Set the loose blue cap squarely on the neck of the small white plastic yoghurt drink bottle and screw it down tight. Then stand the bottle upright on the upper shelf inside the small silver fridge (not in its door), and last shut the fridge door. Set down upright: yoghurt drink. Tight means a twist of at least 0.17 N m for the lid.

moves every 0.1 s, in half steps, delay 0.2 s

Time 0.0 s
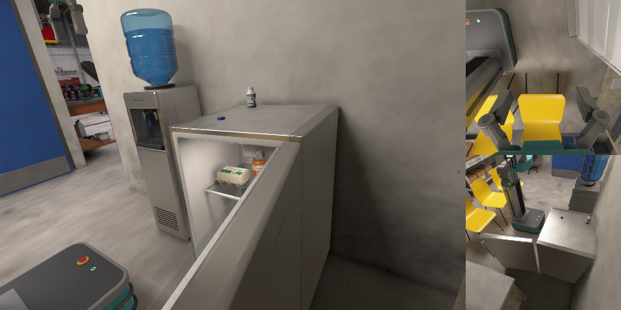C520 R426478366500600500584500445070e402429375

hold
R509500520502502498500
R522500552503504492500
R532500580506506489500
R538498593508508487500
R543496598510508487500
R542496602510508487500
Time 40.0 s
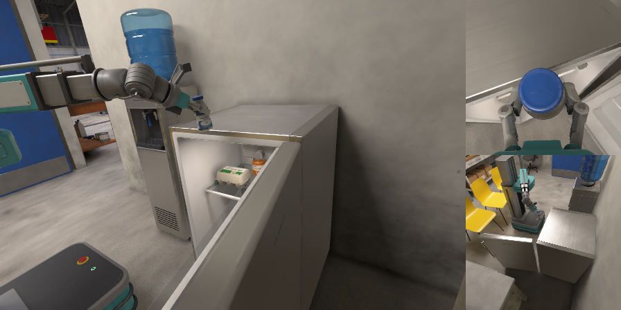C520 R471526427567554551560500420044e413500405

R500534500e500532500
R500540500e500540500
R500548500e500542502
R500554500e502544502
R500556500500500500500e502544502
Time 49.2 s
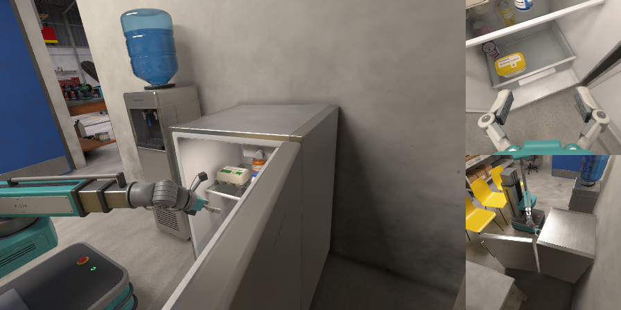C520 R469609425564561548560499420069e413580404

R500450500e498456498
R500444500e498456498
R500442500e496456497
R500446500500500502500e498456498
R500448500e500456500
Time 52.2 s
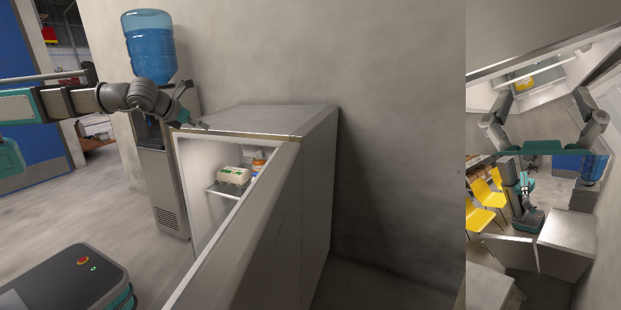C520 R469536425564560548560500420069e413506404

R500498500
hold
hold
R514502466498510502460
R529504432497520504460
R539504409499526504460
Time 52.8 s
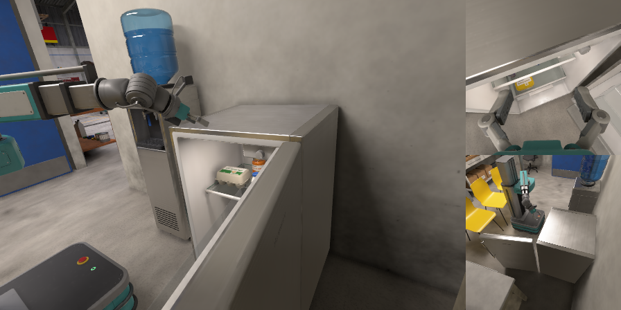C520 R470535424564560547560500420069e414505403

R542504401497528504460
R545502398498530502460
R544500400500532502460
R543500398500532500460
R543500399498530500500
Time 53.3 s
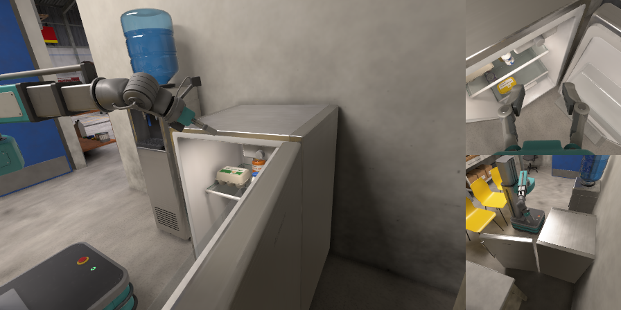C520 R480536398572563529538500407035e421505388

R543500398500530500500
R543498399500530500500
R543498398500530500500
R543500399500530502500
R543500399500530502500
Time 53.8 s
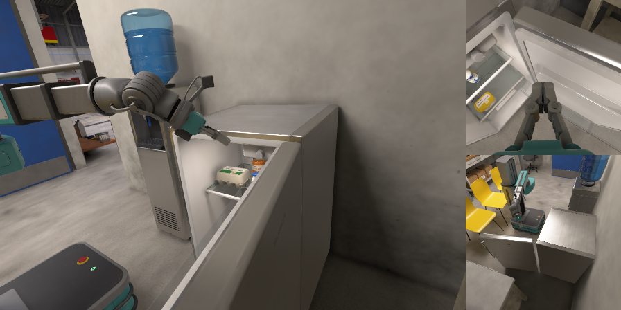C520 R492536370578562508510500401000e431505373

R543500399500530502500
R543502398500530502500
R543500398498530500500
R542498401498530500500
R540500401498530500500
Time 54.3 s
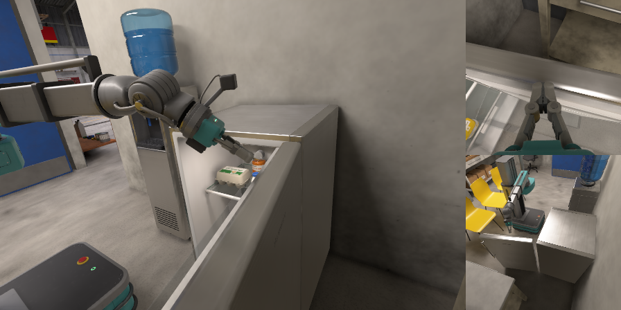C520 R503536342576564487483501401000e444505357

R536508413501526506500
R532520428506522515500
R519534455510514526500
R509540481513506532500
R505540497515502535500
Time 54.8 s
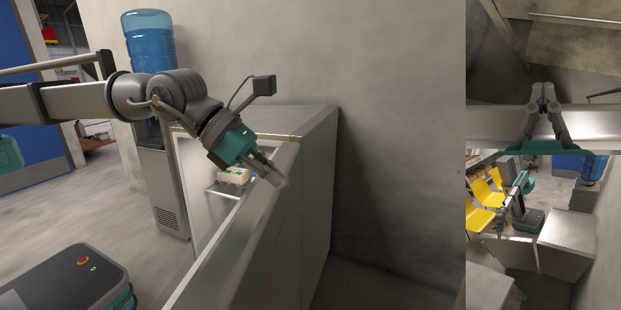C520 R513539319566570472460500408000e459505343

R504536501515500535500
R502534500515500535500
R502530500515500535500
R502526500515500535500
R502522500515500535500
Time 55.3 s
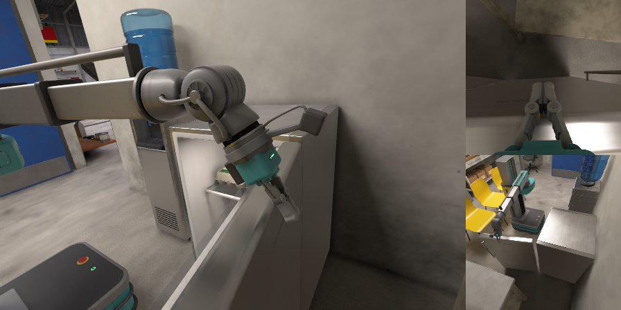C520 R513549318540590482459500409000e473505337

R502516498515500535500
R502512498515500533500
R502508498515500531500
R502504500512500526500
R502500500508500515500
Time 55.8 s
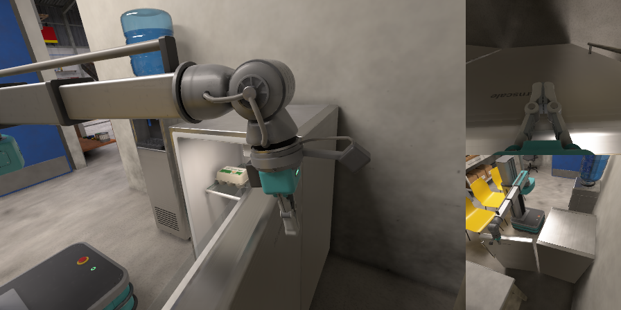C520 R514554318510599495459500409000e488505330

R500498500503500507500
hold
hold
R483500507
R465500515
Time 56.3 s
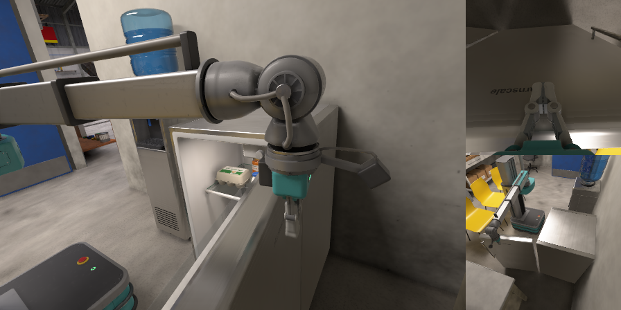C520 R514554318500600500459500409000e492505328

R450500520
R444500523
R428500531500500500500
R423498536
R418498546500498500500
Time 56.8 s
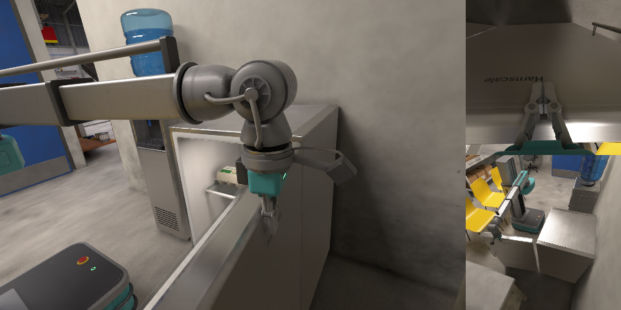C520 R503554322500600500459500409000e478505334

R415498551500496500500
R415498559500496500500
R421500564500496500500
R426500569500494500500
R431500574500492500500
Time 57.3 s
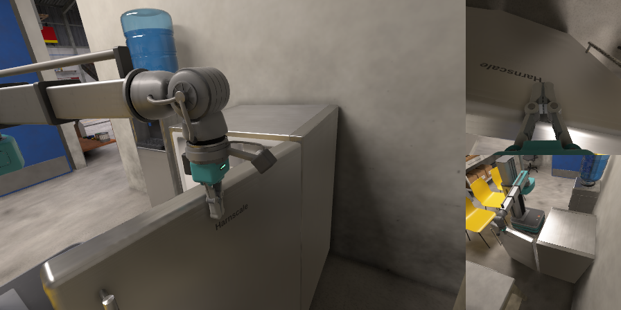C520 R482554336500600500461500408000e456505348

R437498579500490500500
R442498584500488500500
R449498589500486498500
R455500590501480496500
R464500585499472494500
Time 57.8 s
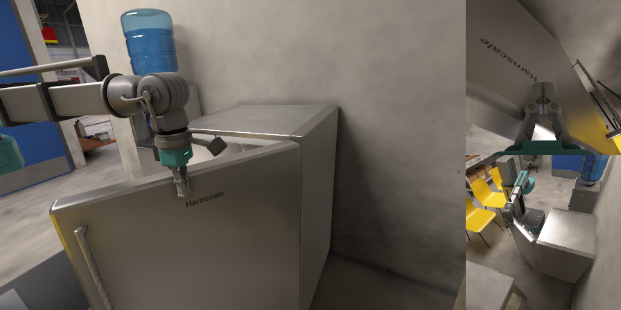C520 R465554357500600499470500405000e439505368

R474500575499468492500
R483500566500466490500
R487498559500466488500
R492496551500464488500
R492496549502464488500
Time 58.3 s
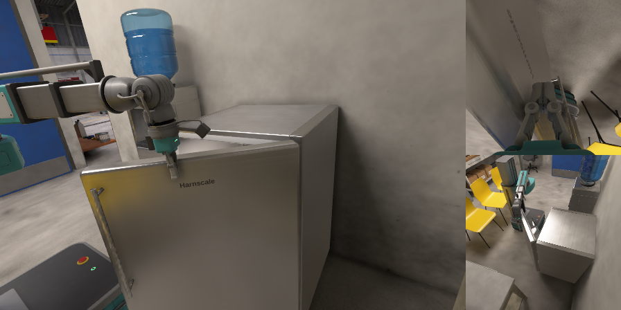C520 R457554378508600500497500400000e428505386

R495498546504466488500
R497498546504466486500
R499496546504464488500
R499494546504466488500
R500494549504466488500
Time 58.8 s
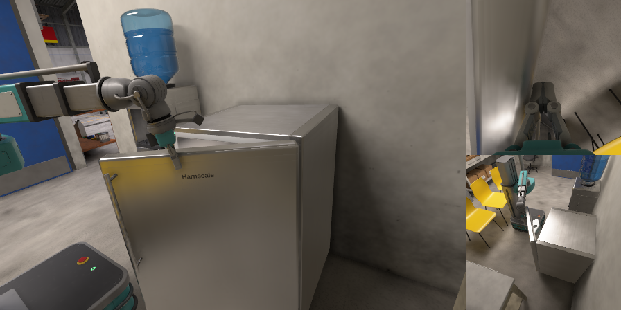C520 R456553391518598506529501404000e422505394

R504494551506466489500
R504494551506468491500
R506494552505470493500
R509494556505472493500
R513496561505474493500
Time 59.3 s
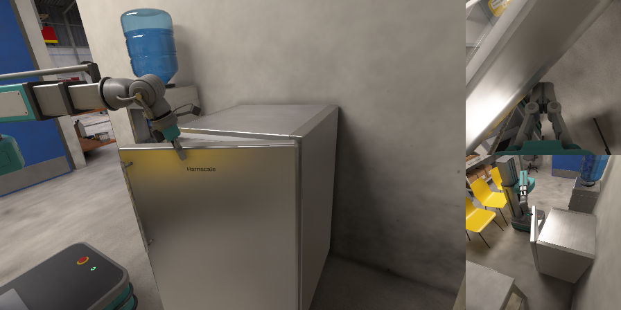C520 R456552404524596517558500418000e420505401

R513498559503480496500
R515498557502486498500
R516498551500488498500
R515498545500490500500
R514498537500494500500
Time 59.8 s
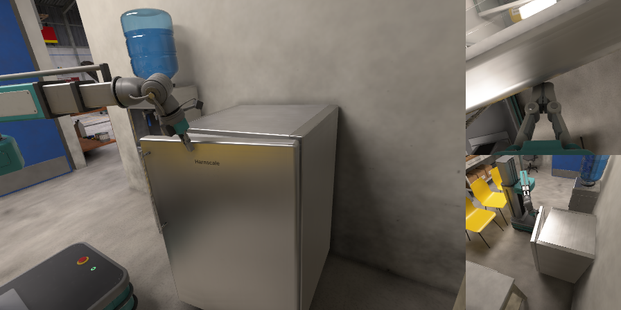C520 R460551420524594525572500431000e424505411

R513498532502496500500
R510500526
R507500517500498500500
R505500509
R502500502
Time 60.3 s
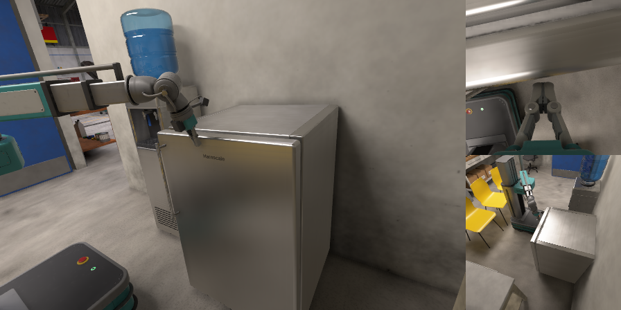C520 R464551429522594526576500435000e427505417

hold
hold
R485498477500502498540
R473498455503506496540
R469492452504514490540
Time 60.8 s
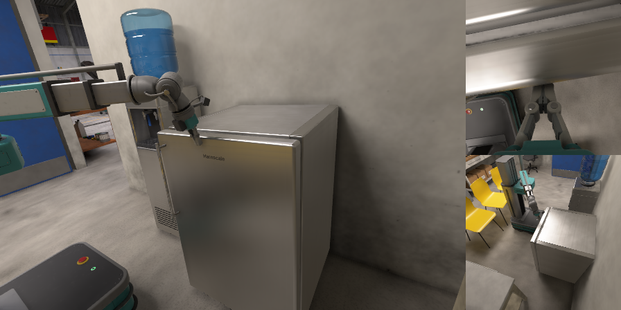C520 R463551428523594526576499435000e426505416

R477490464506522485540
R484486473507526481540
R488484476509528481540
R489482480511528482540
R489480480511526482533
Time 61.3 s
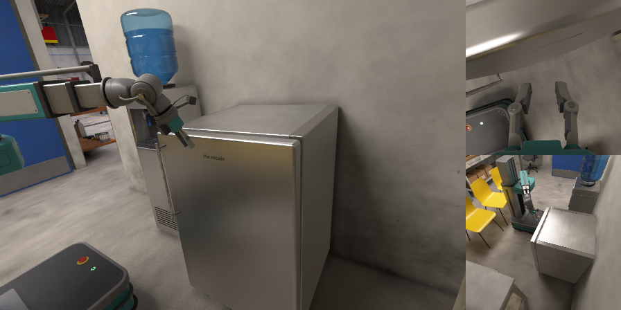C520 R457548418540588525561495421037e412505408

R489478480513524482500
R489478480513524482500
R491476482513524482500
R490476484513520482500
R492480487512516486500
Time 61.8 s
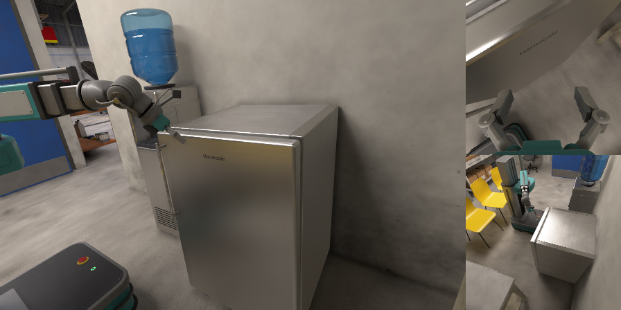C520 R454542413560576523540496409070e399505405

R494484489510512489500
hold
R500496498502502498500
hold
hold
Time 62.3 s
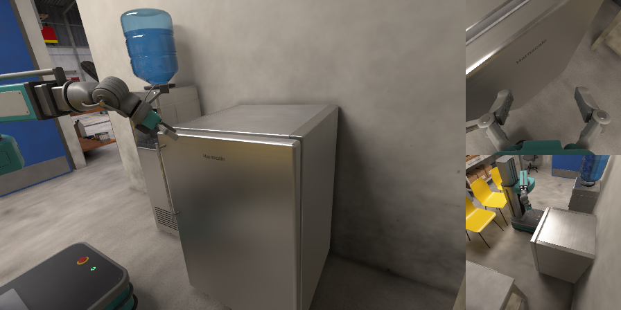C520 R453539410568569523531500405070e394505403

hold
hold
hold
hold
hold
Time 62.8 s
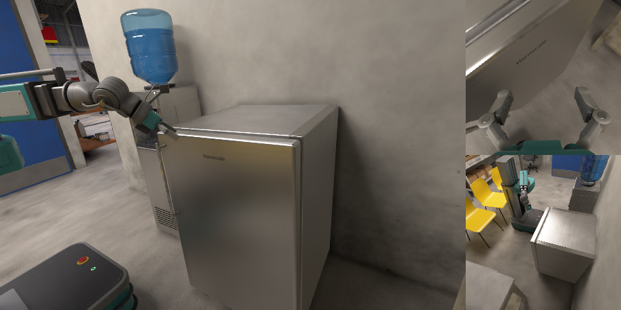C520 R453539410568569523531500405070e394505403

hold
hold
hold
hold
hold
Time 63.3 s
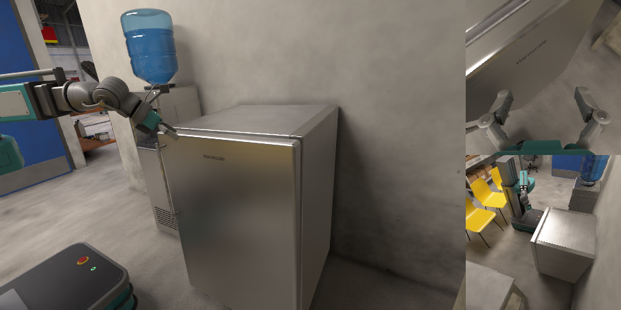C520 R453539410568569523531500405070e394505403

done
